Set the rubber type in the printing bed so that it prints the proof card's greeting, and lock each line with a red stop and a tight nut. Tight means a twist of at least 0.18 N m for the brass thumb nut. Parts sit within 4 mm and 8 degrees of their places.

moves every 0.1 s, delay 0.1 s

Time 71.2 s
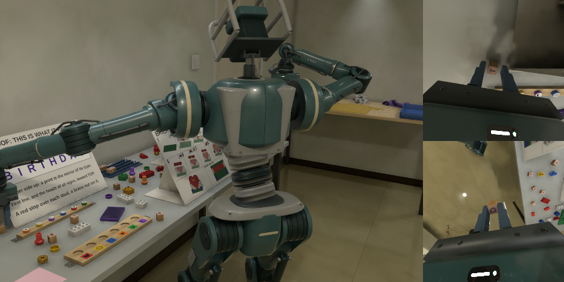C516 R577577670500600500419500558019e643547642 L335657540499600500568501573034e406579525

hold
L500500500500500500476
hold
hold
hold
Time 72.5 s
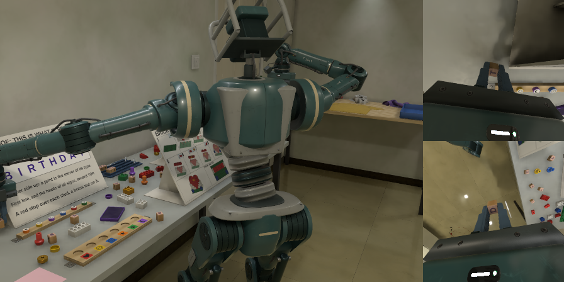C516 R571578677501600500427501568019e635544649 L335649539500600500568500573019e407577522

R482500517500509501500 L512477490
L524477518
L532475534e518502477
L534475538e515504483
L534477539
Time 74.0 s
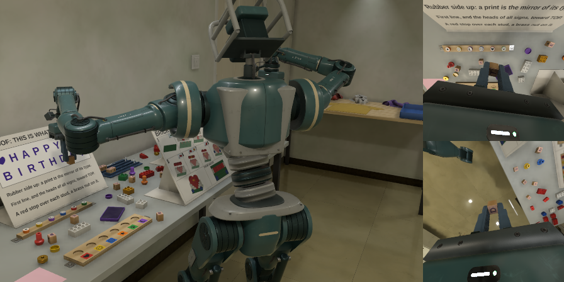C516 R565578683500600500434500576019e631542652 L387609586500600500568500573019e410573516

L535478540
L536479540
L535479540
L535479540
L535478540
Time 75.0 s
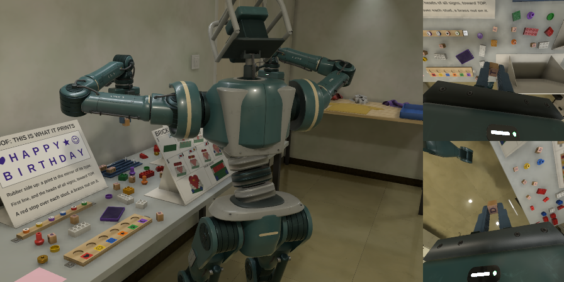C516 R565578683500600500434500576019e631542652 L427585628500600500568500573019e397553562

L535480539
L530483533
L522487525
L512493513
L504498504
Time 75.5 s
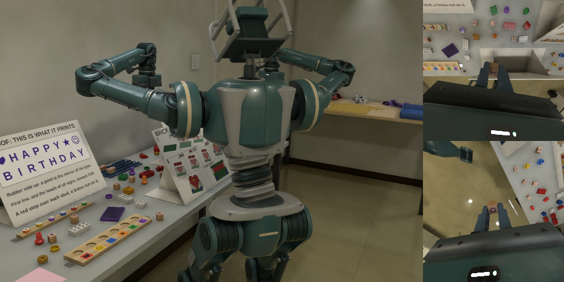C516 R565578683500600500434500576019e631542652 L441578642500600500568500573019e402544582

hold
hold
hold
hold
B500500502
B499501511
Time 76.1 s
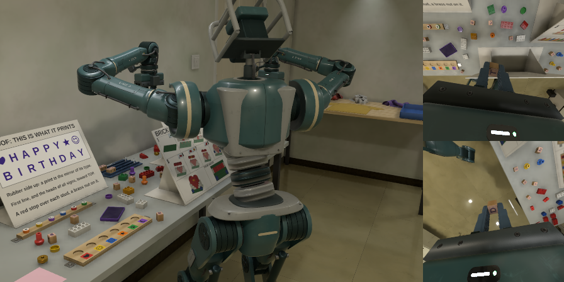C516 R564578683500600500434500575019e631542652 L442577642501600500568500573019e402544582

B499502525
B498504540
B497505552
B497506562
B497506568
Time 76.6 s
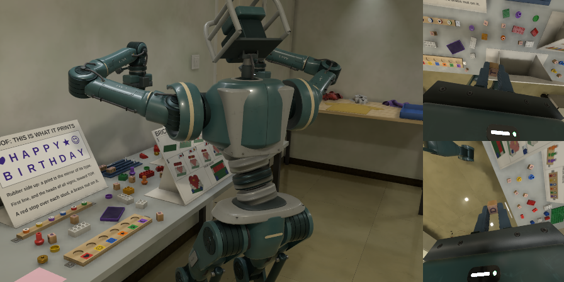C516 R544578685500600500423500564019e614542665 L429577625501600500556500583019e399544559

B496506572
B496506572
B496506569
B497505563
B497505554
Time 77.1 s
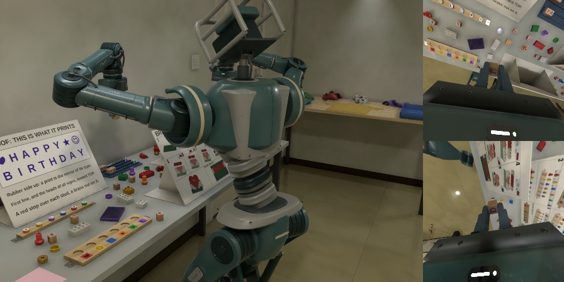C516 R507578680500600500408500540019e583542680 L414577590501600500530499595019e404544521

B498504542
B498503528
B499501514
B504501510
L500500501 B514504522
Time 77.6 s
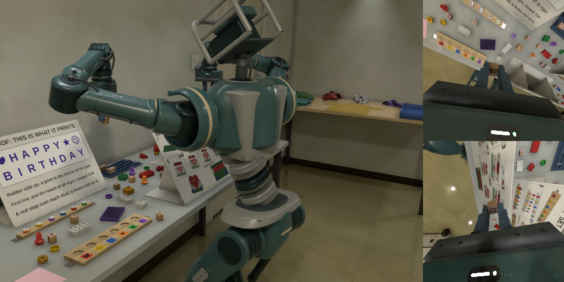C516 R496578677500600500405500532019e570542684 L411577580500600500522500598019e407544508

B525508540
B533511553
B535511557
B532510552
B523507539
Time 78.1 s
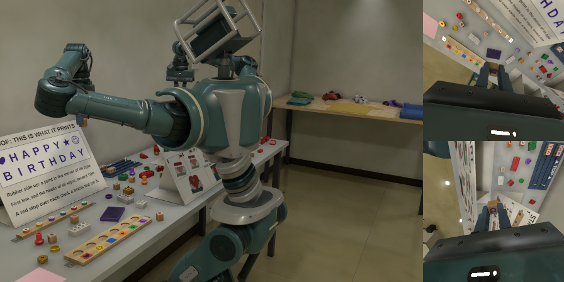C516 R458578676500600500401500513019e531542696 L392578564501600500503500600019e403544494

B512504520
hold
hold
hold
hold
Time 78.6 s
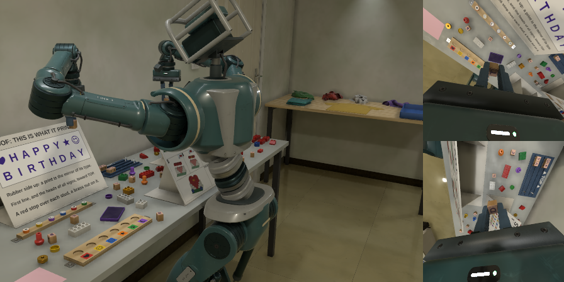C516 R454578675500600500401500512019e524542697 L391577562500600500501500600019e402544491

hold
hold
R489512500500502500500
R477524501500504500500
R468534501500506500500
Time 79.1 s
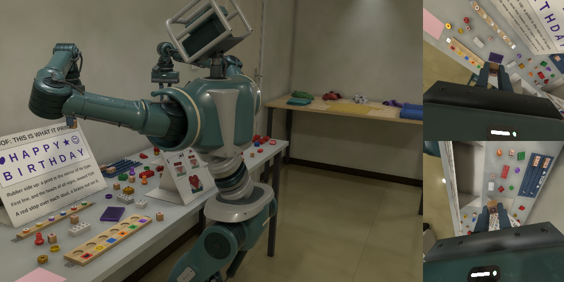C516 R450583675500600500401500514019e520543697 L391577562500600500501500600019e402544491

R464539501500507501500
R462542501500507501500
R462543501500507500500
R462544501500507501500e467512492
R462544501501507501500
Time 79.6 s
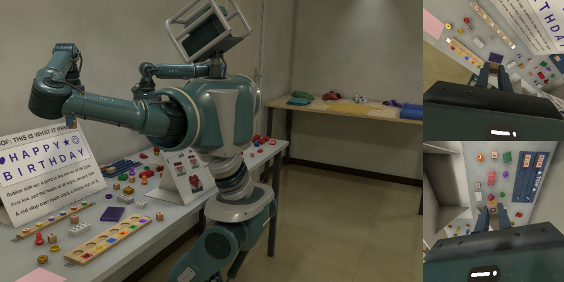C516 R428608676501600500404501528019e503550695 L391578562500600500501500600019e402544491

R463544502501507501500
R463545501500507501500
R464545501500507501500
R465546501500508501500
R465546502500508501500
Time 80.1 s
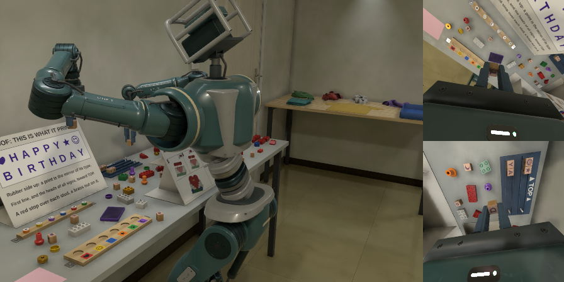C516 R409633677501600500409501541019e484561687 L391577562500600500501500600019e402544491

R466544501500507501500
R472536501501505501500
R480525501501504501500
R489513501
hold
